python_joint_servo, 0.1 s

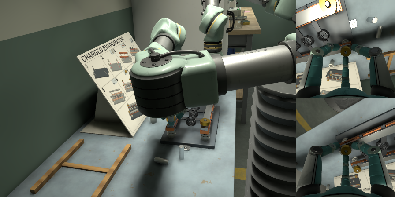R joints 112 34 -120 136 -112 77 -139, 342 -146 926, 0 0 -100, 82 58 0, 35, tips 0 -26 147, 22 13 146, -22 13 146. L joints 82 24 -82 110 -136 120 148, 442 65 929, 0 0 -100, -23 97 0, 35, tips 0 25 146, 22 -13 147, -22 -13 146. Torso joints 353. Base. Camera 272 738 1289, 31 -87 -39, -95 -30 -8
right.servo_j([1.949, 0.597, -2.092, 2.382, -1.949, 1.348, -2.431])
right.gripper.move(0.035)
right.move_thumb(0.000, -0.026, 0.147)
right.move_index(0.022, 0.013, 0.146)
right.move_middle(-0.022, 0.013, 0.146)
left.servo_j([1.438, 0.418, -1.429, 1.922, -2.377, 2.093, 2.576])
left.gripper.move(0.035)
left.move_thumb(0.000, 0.025, 0.146)
left.move_index(0.022, -0.013, 0.147)
left.move_middle(-0.022, -0.013, 0.146)
torso.move(0.353)
base.move(0.000, 0.000, 0.000)

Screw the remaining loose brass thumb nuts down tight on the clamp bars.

right.servo_j([1.963, 0.589, -2.111, 2.380, -1.937, 1.326, -2.610])
right.gripper.move(0.036)
right.move_index(0.021, 0.012, 0.147)
left.servo_j([1.415, 0.416, -1.400, 1.928, -2.415, 2.127, 2.744])
left.gripper.move(0.036)
left.move_thumb(0.000, 0.025, 0.147)
left.move_index(0.023, -0.013, 0.147)
